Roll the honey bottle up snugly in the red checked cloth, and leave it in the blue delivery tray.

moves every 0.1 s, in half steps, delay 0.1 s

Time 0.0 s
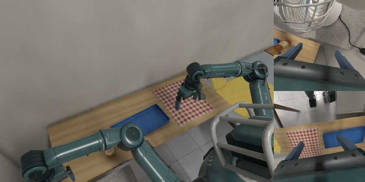C548 R559691400500600501416501446110e632648412 L423690302500600500416500446110e489654333

hold
R500494500 L500494500
R500482500e500482500 L500482500e500482500
R500464500e500464500 L500464500e500464500
R500450500e500454500 L500450500e500452500
R500444500e499452498 L500444500e499450498
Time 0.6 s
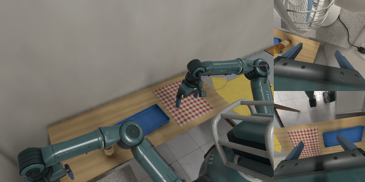C548 R559684401500600501416501446110e632642412 L423683302500600500416500446110e489647332

R500450500e499452498 L500448500e499452498
R500458500e500456500 L500458500e500456500
R500464500e501458502 L500464500e501460502
R500478500e501468502 L500478500e501470504
hold
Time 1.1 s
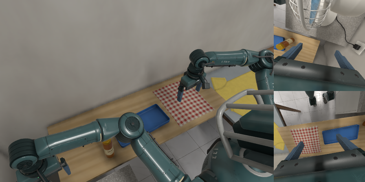C548 R559673400500600501416500446110e632631412 L423672302500600500416500446110e489636333

hold
hold
hold
hold
B501499499
B504495496
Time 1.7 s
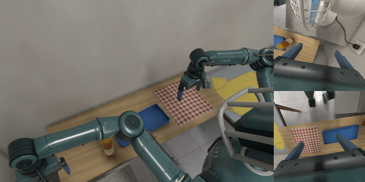C548 R559673401500600501416501446110e632631412 L423672302500600500416500446110e490636333

B508489492
B512482488
B515477485
B519472481
B521468479
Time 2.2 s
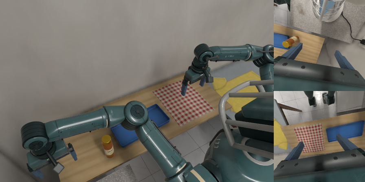C548 R568673412500600501414501450110e642631420 L428672321500600500413500450110e496636348

B523465477
B524463475
B525462474
B525463475
B524464476
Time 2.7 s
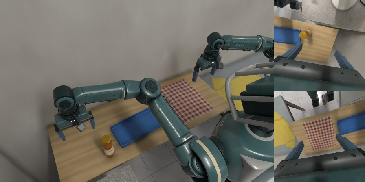C548 R588673435500600501409501458110e662631436 L440672357500600500409500458110e510636378

B523466477
B521469478
B518473481
B514478485
B511483489
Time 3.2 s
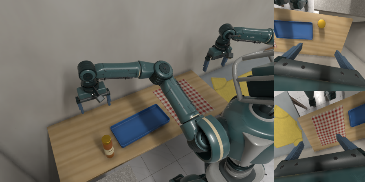C548 R606673453500600501407500464110e679631448 L452672385500600500406500465110e523636401

B507489493
hold
hold
hold
hold
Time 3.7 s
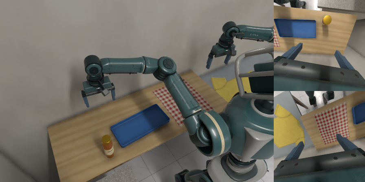C548 R609673455500600501406501465110e683631450 L454672389500600500406500466110e526636404

hold
hold
hold
hold
hold
L501500496498498501500
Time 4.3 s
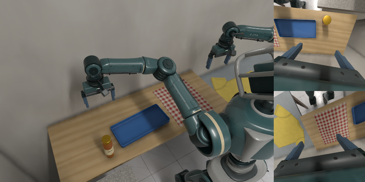C548 R609673455500600501406501465110e683631450 L454672389500600500406500466110e526636404

L501498489496496501500
L501496481492492500500
L501492473486488502500
L502490462482482503500
L505486455480478501500
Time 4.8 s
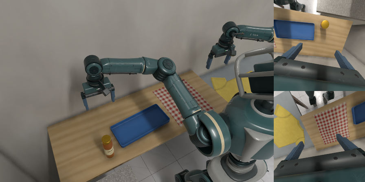C548 R609673455500600501406501465110e683631450 L455671384499600491409495458110e526638405

L507482447476474502500
L509476440472472505500
L514470434467468507500e499512504
L520460433465464507500
L525452431461460510500
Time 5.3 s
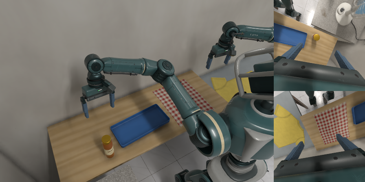C548 R609673455500600501406501466110e683631450 L458664368501594465424478438110e525641406

L531444430458456513500
L540436432455452516500e496524507
L550426437451448519500e498522507
L559416443448446524500e496526507
L570406453445442527500e493530506
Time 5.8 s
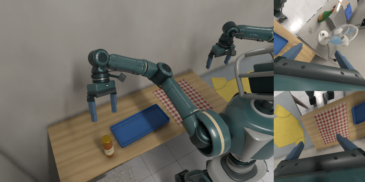C548 R609673455500600501406501465110e683631450 L469646351510573432462440430110e523648408

L580402466442442530500e493532506
L593396484439440535500e493536506
L604396502436438540500e498538507
L615396521433436543500e493538504
L625404542433436543500e492542502
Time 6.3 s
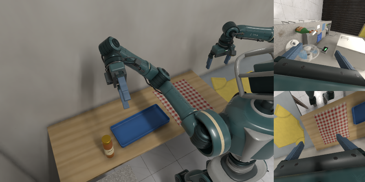C548 R609673455500600501406501465110e683631450 L494619348536536414520407469110e522656409

L626416556436436531500
L617434558452432506500e457546476
L582460545485436481500e435536457
L544480526514444465500e430526448
L520490513532452463500e433516443
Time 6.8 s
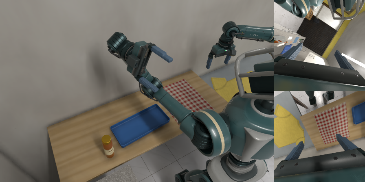C548 R609673455500600501406501465110e683631450 L519605360577510437523403512110e511666402

L514494513539454467500e436516438
L510496516542452472500e437514434
L505498517546452480500e445512432
L499500521548452485500e447512425
L494502524549452491500e453510425
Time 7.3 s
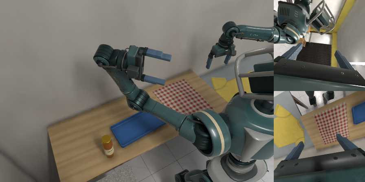C548 R609673455500600501406501465110e683631450 L521604365597507479502402478110e496669385

L491506527551452499500e456506421
L484508527553452507500e461508413
L478512526553452513500e464502412
L471514524551452520500e471500413
L466518521549454528500e478502409
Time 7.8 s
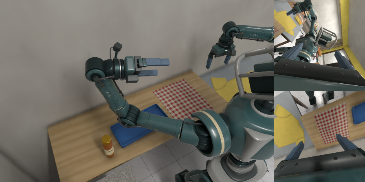C548 R609673455500600501406501465110e683631450 L516607371596513526527423442110e487671363

L459520519547458535500e481496406
L457526511540464541500e488496408
L460540506533474545500e495504404
L476550502521492540500e500508415
L496554499510508530500e504514431
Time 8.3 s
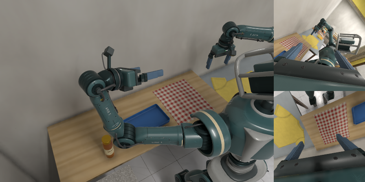C548 R609673455500600501406500465110e683631450 L507615374577530556564460434110e484671339

L510550497501518520500e506514451
L515544496498522515500e507506455
L517542495497524513500e507500457
L521538494497526511500e508494459
L524532496497526511500e509488463
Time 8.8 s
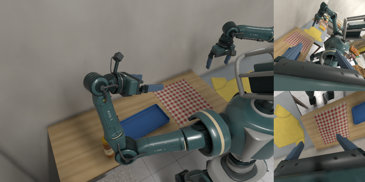C548 R609673455500600501406501465110e683631450 L510627373581542541555469423110e486673327

L524528496496526509500e508482469
L526526497496528507500e507478473
L527524499495530505500e505476478
L527522501497530503500e504472482
L527518501496530499500e506470484
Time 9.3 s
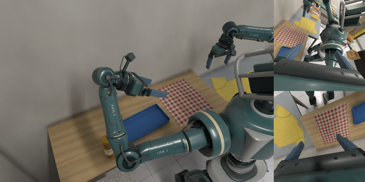C548 R609673455500600501406501465110e683631450 L517633373586548518536470412110e488667321

L528516503495530497500e507470488
Re500494500 L528514505495530495500e503468497
L528514505496530493500
L529514507496530491500
L527510509495528489500e501468512
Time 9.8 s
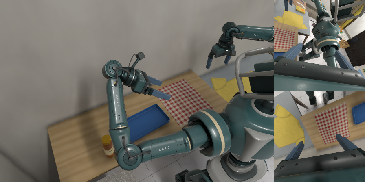C548 R609673455500600501406501465110e683630450 L525637374589544493510465407110e489659320

L525508508494526487500e500472516
L523510508494526485500e499478519
L523508508496524485500e499478519
L521508511496522485500e499480519
L521506511495520483500e499480521
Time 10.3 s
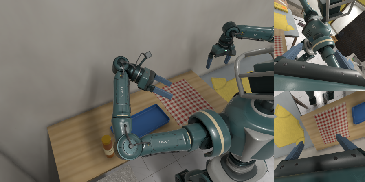C548 R609673455500600501406501465110e683630450 L531639376590532471484462409110e488652324

L519508509493520481500e498486523
L517506510495518481500e498488523
L515506510495516483500e498488525
L515506510495514483500e498490525
L515506510495514483500e498492523
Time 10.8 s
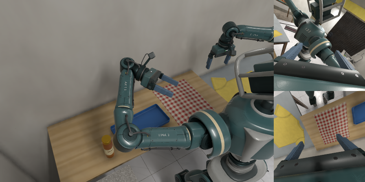C548 R609673455500600501406501465110e683630450 L535641379588516455463463415110e488649331

L513504509495512483500e498494523
L513504509496510485500e497498521
L510504508496508485500
L508504508496508486500
L508504506496506486500
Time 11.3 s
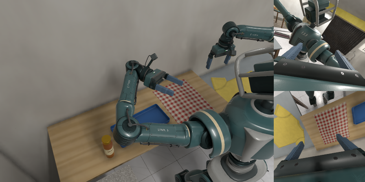C548 R609673455500600501406501465110e683630450 L538642382584501446450466420110e487648336

L508504506497504488500
L505502505496504491500
L503502505496504493500
L503502503498504494500e498506509
L503502503499502496500
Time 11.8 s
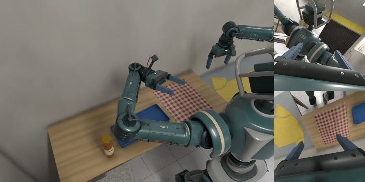C548 R609673455500600501406501465110e683630450 L540643383582493443444468423110e487647340

hold
L500500500499500498500
hold
L500500500
hold
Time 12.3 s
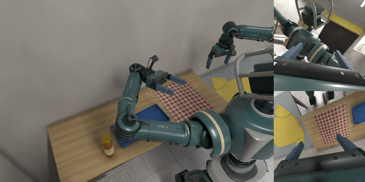C548 R609673455500600501406501465110e683630450 L540643383582492443443469424110e487648340

hold
L500502500501500502500
L502506499501500504500
L503512497500498508500
L503522495502498514500e502494491
L502530493501498520500e503490489
L504538491502498524500e505488486
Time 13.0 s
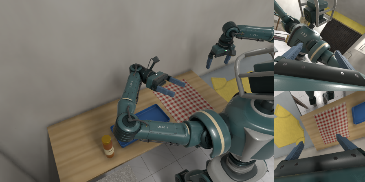C548 R609673455500600501406501465110e683630450 L541647382583500444448464423110e487647339

L501546489502498531500e504490484
L497554488503496534500e505488480
L492560486504496538500e505490478
L485566483505496542500e506490476
L479572483504496547500e507490473
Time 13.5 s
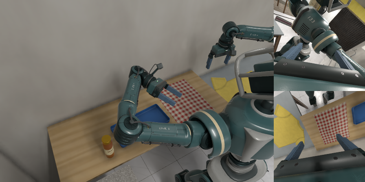C548 R609673455500600501406501465110e683630450 L539662379580527447464451420110e489644333

L470576481505496548500e509490471
L462576481507496550500e508492469
L453576479507496550500e508494467
L444578477507496552500e509496464
L436576478508496554500e511498462
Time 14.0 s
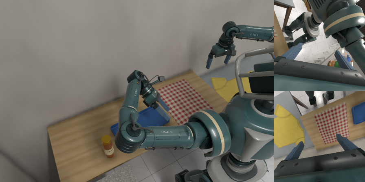C548 R609673455500600501406501465110e683630450 L529682374563562452492445417110e491643325

L430570477508498556500e511502462
L426564478508498554500e509506464
L422560479510500553500e509508464
L421554482509500551500e509510464
L419548482511502551500e510514466
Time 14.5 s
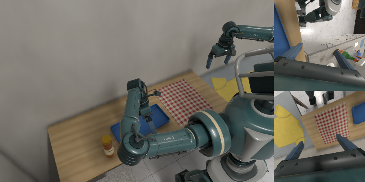C548 R609673455500600501406501465110e683630450 L509698368527587459519453414110e494645315

L422542485511502549500e508518467
L423534489510502547500e506520469
L426528493510504545500e505522474
L431522496511506543500e507522478
L438516500511506541500e505522478
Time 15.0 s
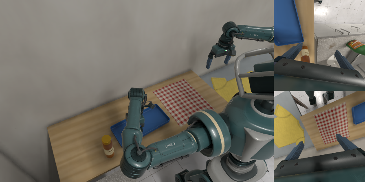C548 R609673455500600501406501465110e683630450 L490707365489594467532472410110e495650308

L443510503510506539500e504524482
L448506506511506534500e504522484
L455502508510506530500e503522487
L461498508509506527500e503518487
L467498509509506525500e502520493
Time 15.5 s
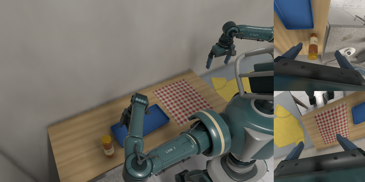C548 R609673455500600501406501465110e683630450 L477709366460589476533489406110e496656304

L472496510508504521500e502514491
L480496509507504517500e501512496
L483496507506504515500e502510493
L487496506503504512500e500510494
L493496504502502506500
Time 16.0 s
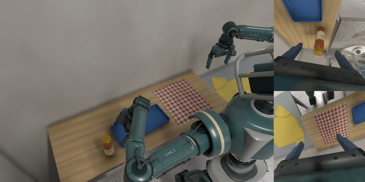C548 R609673455500600501406501465110e683630450 L471708367447583482531499405110e497659302

hold
L500500500501500502500
hold
hold
hold
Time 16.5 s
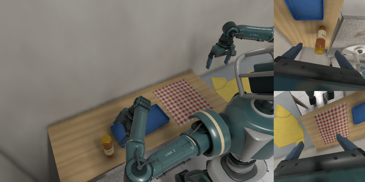C548 R609673455500600501406501465110e683630450 L471707368445582483531500405110e497659302

L488512495500500500495
L474528488
L459548480499498498493
L450560476501498498493
L450562476500500500493
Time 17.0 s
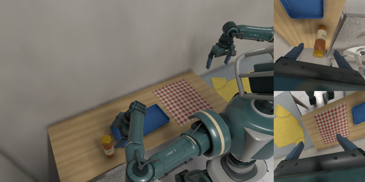C548 R609673455500600501406501465110e683630450 L463716364446582482532500405098e499657300

L458554482500502500493
L468546488500500500493
L475536492500500500493
L486520495500500500493
L496506499502500499493
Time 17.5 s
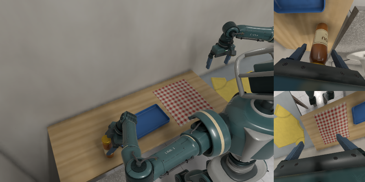C548 R609673455500600501406501465110e683630450 L455727360446582482531499405080e498656301

L502500499502500499493
L502498499500500500493
L500500500500500500493
L501500502500500500493
L500500500500500500493
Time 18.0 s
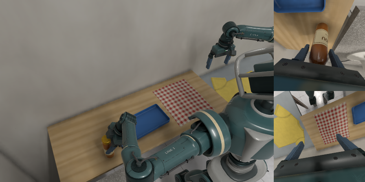C548 R609673455500600501406501465110e683630450 L455727360446582482531500405063e498656301

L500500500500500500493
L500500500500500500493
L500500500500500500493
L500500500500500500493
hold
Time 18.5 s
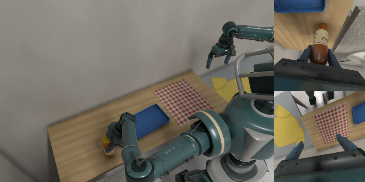C548 R609673455500600501406501465110e683630450 L455727360446582483531500405050e498656301

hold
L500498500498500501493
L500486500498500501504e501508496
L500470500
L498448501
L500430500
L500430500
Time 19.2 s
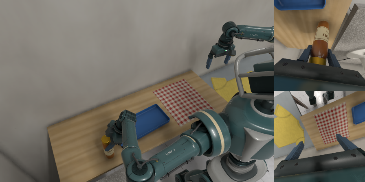C548 R609673455500600501406501465110e683630450 L455720360446582482531500405051e500656298

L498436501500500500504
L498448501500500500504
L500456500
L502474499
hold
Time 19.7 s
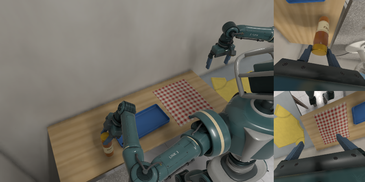C548 R609673455500600501406501465110e683630450 L455706360446582482531500405049e501655297

hold
hold
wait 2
L501510502
L501522502
L502532499
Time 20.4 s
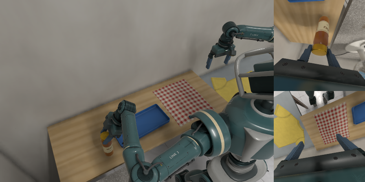C548 R609673455500600501406501465110e683630450 L455707360446582482531500405049e501655297

L504534499
L502526499
L502520499500500500525
L500510500
hold
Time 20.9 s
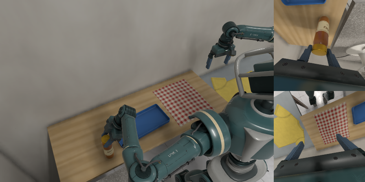C548 R609673455500600501406501465110e683630450 L455714360446582482531500405054e500655298

hold
hold
L502500499
L502502499
L500514500e498508501
L500530500
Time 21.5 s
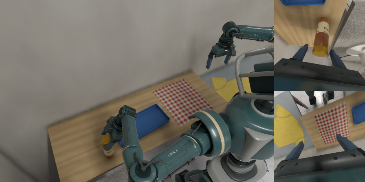C548 R609673455500600501406501465110e683630450 L455715360446582482531500405074e500656298

L500540500
L500544500
L500542500
L500534500
L502520499
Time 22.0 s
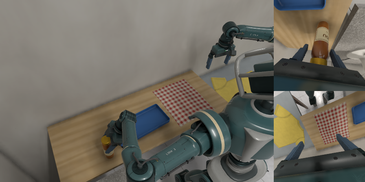C548 R609673455500600501406501465110e683630450 L455725360446582482531500405074e498657300

hold
hold
L501500502500500500493
hold
hold
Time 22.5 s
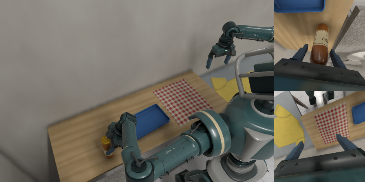C548 R609673455500600501406501465110e683630450 L455727360445582482531500405068e498657301

L499498498500500500493
hold
L500500500500500500493
hold
L501500502500500500493
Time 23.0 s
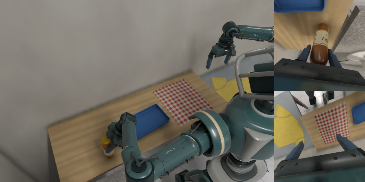C548 R609673455500600501406501465110e683630450 L455727360445582482531500405053e498657301

hold
L500500500500500500493
L500498500
L498486501
L498470501500500500504
L498448501
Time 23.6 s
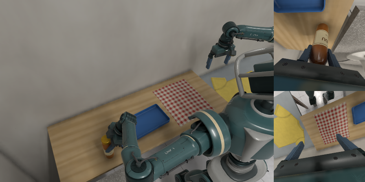C548 R609673455500600501406501465110e683630450 L455726360446582482531500405050e499656300

L502430499
L500424500e510500485
L500430500e509504485
L498444501
L498460501
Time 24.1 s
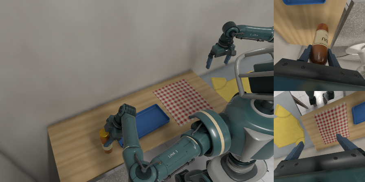C548 R609673455500600501406501465110e683630450 L455709360446582482531500405050e501656297

L500478500
hold
hold
hold
R500506506 L516498512503500495500
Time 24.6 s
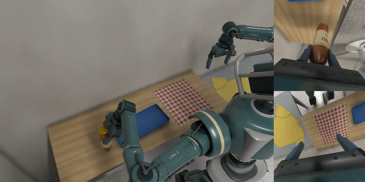C548 R609673455500600501406501465110e683630450 L455706360446582482531500405050e501656297

R499512513502500501493 L534498528505500488500
R497520519505498503500 L556500549508498481500
R496524526507498502488 L575502563510498475500
R494532533507498502500 L585502571511498470500
R491536537507498504492 L588500574513498470500
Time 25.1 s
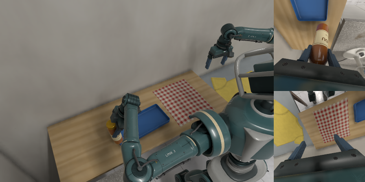C548 R607679461499600505407501464095e682633451 L470707373462592488533501406050e495660305

R490540542507496504500 L590500575512496468500
R493542543509496504492 L591498577512496468500
R493542543509496504500 L588498576512498468500
R491542544509498504492 L590498575514498467500
R489544544510498506500 L591498577514498467500
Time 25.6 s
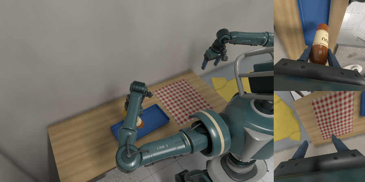C548 R605689472495599512408500462071e682639454 L493707394490600499536502407050e487668322

R491542544512496505492 L590498575512496468500
R491544544511496503500 L591498577514496467500e488522563
R491542544509496504492 L590496575514498467500e492514562
R490542542509496504500e496520507 L588494576514498467500
R493542543510498506492e495514505 L588494576512498468500
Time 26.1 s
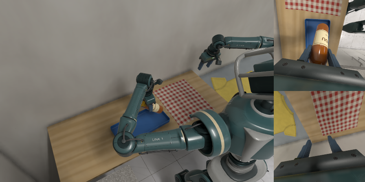C548 R602701483491598520409500459056e680645456 L516707414518598511539503408050e484673339

R491542544510498506500e494520508 L591496577514496467500
R490542542509496504493e492524508 L588498576514496467500
R490540540509496504500 L588498576514498465500
R491536537509496504495 L588498576514498465500
R492530533507498504500 L588500576514498467500
